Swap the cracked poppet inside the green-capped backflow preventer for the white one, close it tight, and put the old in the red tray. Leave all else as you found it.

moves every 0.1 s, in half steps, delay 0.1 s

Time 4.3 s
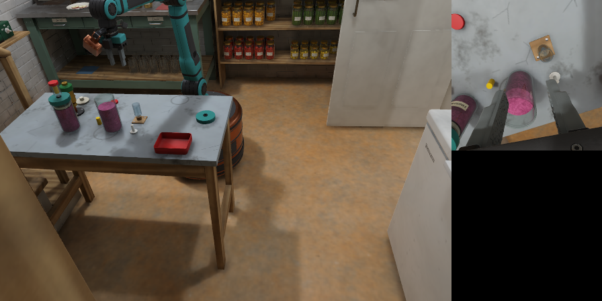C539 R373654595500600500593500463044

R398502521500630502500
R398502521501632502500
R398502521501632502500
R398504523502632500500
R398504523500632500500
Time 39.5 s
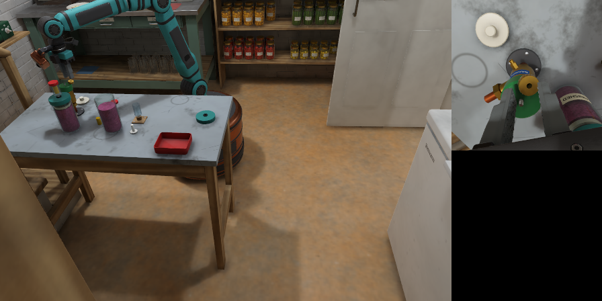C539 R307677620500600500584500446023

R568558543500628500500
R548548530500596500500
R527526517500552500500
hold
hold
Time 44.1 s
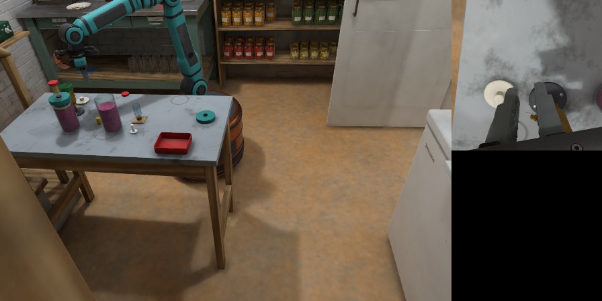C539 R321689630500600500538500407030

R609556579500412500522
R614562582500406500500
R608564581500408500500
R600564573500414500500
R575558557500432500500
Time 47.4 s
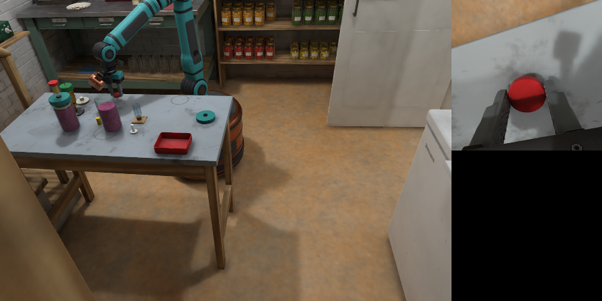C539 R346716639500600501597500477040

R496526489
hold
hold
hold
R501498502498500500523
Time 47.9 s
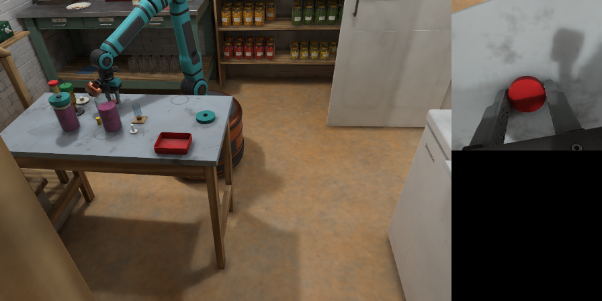C539 R344721634500600500597500477040

hold
hold
hold
R501494502
R503476503500498500500
R509454504500494500540
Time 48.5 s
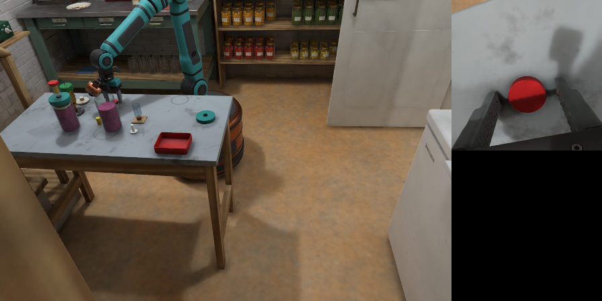C539 R344721634500600500597500477063

R535432510500482500540
R565418519500466502540
R598412529500452502520
R619412536500442500500
R631418539500436498500
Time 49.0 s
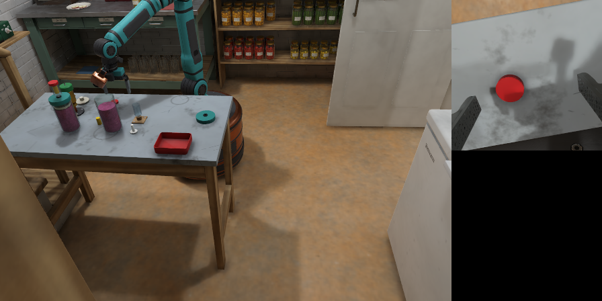C539 R353708637500600500600500495110

R636422542500434498500
R640426543500434498500
R642430543500434500500
R642432543500434498500
R642434543500436498500
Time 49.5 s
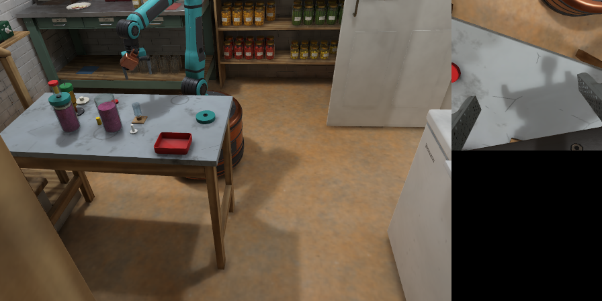C539 R383691646499600500590501544110

R642436543500436498500
R644440544500434498500
R642442543500436498500
R640444543500436498500
R634448542501440496500
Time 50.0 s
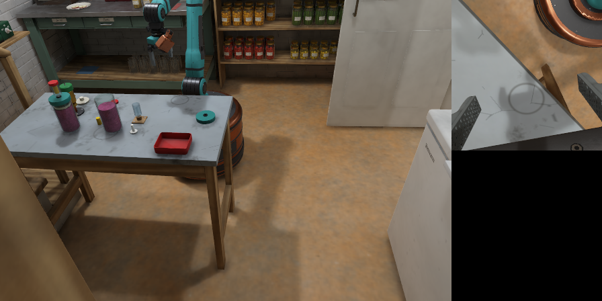C539 R414677655499600500558501582110

R628454540501442496500
R625458537501446496500
R621462536500448498500
R611470534500454498500
R590486527500464498500
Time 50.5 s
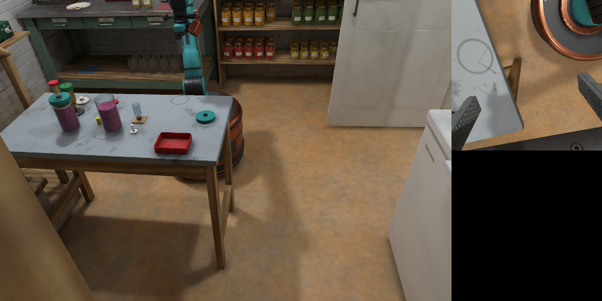C539 R442667664499600500517500598110

R563496519501478496500
hold
R514500503
hold
R502500500500500500500
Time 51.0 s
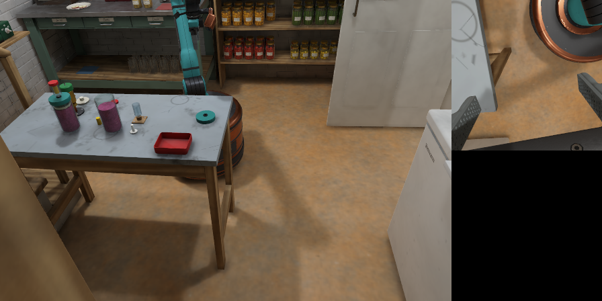C539 R455665668500600500500500600110

hold
hold
R526502504
R554504506500498498500
R590510511501498496500
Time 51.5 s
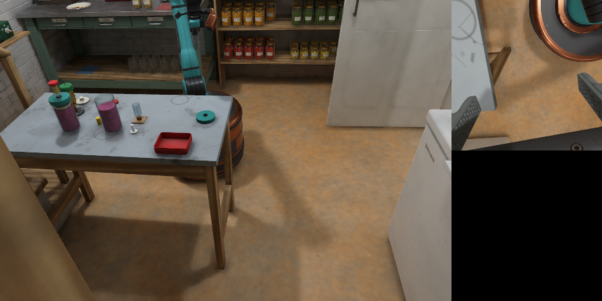C539 R458666669500600500500500600110

R614512512499498494500
R634516515499498494500
R646516516500496492500
R656518518500496490500
R662518519501496488500
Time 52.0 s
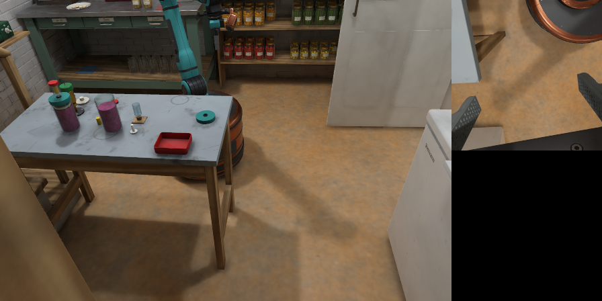C539 R484669671504600500498500600110

R664518520501498488500
R664518518501498486500
R664518518501496486500
R666518520501496486500
R666518520501496486500
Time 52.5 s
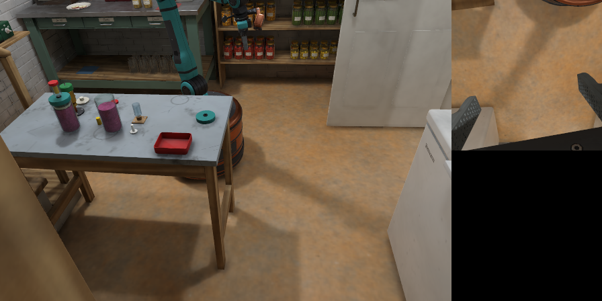C539 R520673675512599500495500600110

R664520520501498486500
R664518520501498486500
R664518520501496488500
R658516518500496490500
R650518517500496492500
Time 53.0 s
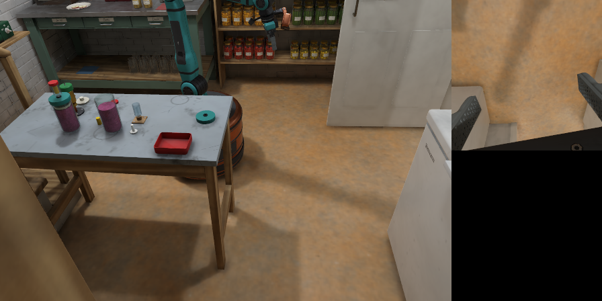C539 R556678680520598501493500600110

R626514515502498492500
R596510512
R558502507
hold
R508496502499500498500
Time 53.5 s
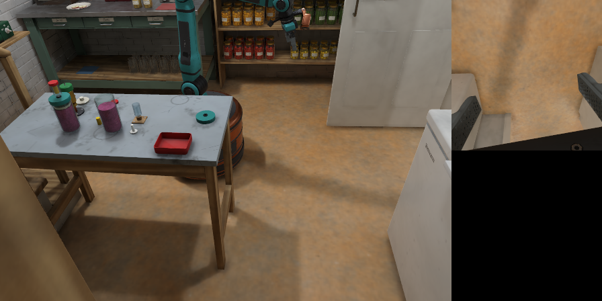C539 R579680682523597502492500600110

R500498502
hold
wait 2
R498498501
R494498501
hold
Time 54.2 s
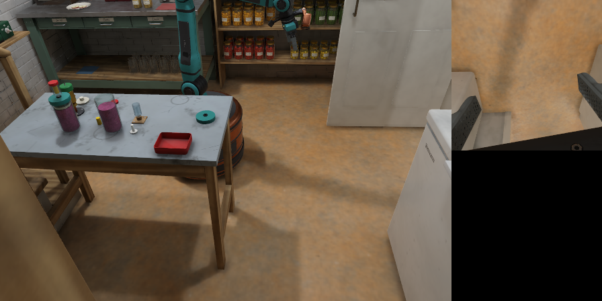C539 R579681682524597502492500600110

hold
hold
R500496502500506500500
R506490499500538500500
R513486497500576502500
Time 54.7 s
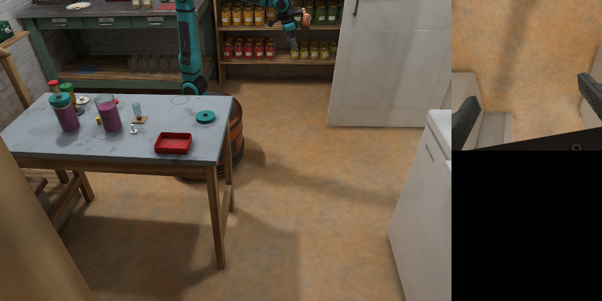C539 R579680682524597501494500600110

R518482494501602504500
R518482494503612505500
R517480496503614507500
R517480498504618507500
R517478498505620505500
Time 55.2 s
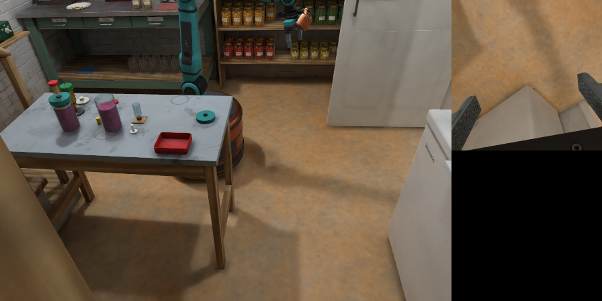C539 R583677681515598487566500575110

R517480498505624503500
R516478500503624503500
R514484501501592502500
R508490500502550500500
hold
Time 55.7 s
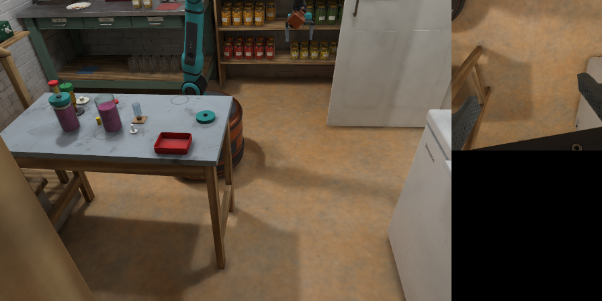C539 R587673680500599484600500500110

hold
hold
hold
B500503500
B500509500
B500516500
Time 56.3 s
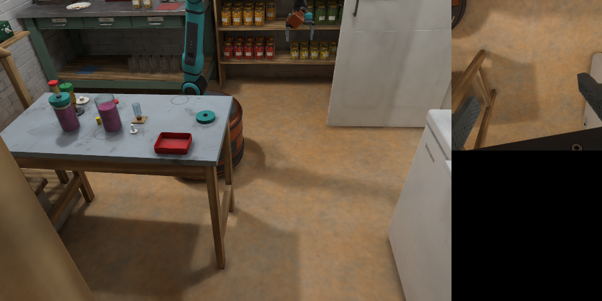C539 R587673680500599485600500496110

B500524500
B500531500
B500537499
B500543499
B500550499
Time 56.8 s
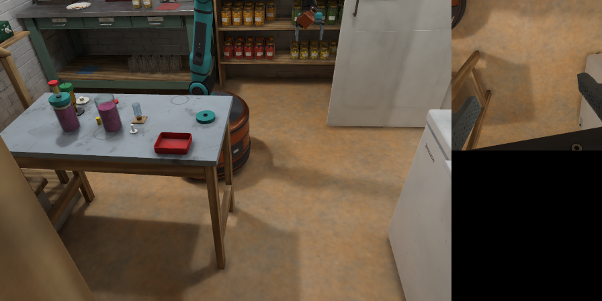C539 R601673678500599485600500496110

B500555500
B500559500
B500563500
B500567499
B500570499
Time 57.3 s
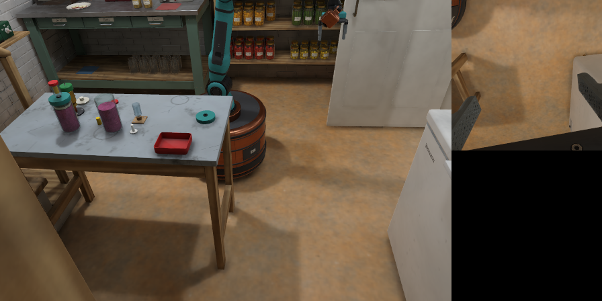C539 R631673675500599485600500496110

B500571499
R497496503 B500572500
B500572500
B500572499
B500571499
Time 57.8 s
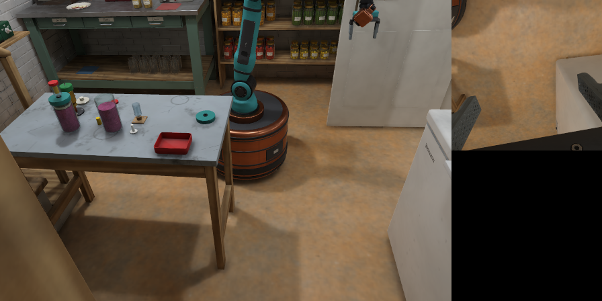C539 R669673672500599485600500496110

B500569499
B500566500
B500563500
B500558499
B500553499
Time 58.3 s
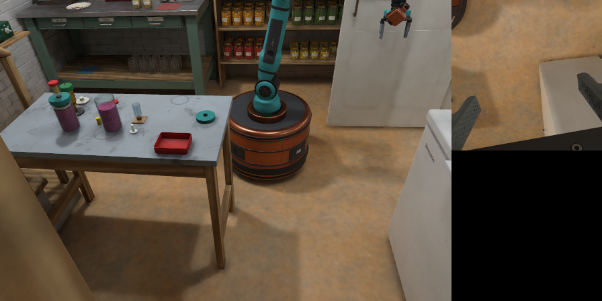C539 R706673668500599485600500496110

B500548500
B500543500
B500536500
B500529500
B500522500
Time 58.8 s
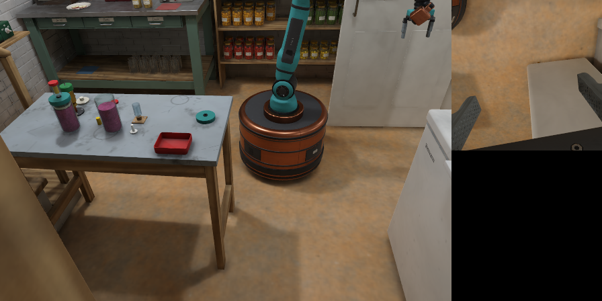C539 R730673665499599485600500496110

B500515499
B500508499
hold
hold
hold
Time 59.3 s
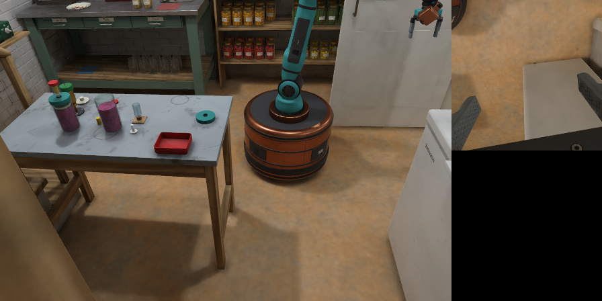C539 R737673664499599485600500495110

hold
R499512498500500500460
R498530491498500500460
R498564481498500501460
R498594473496502501460
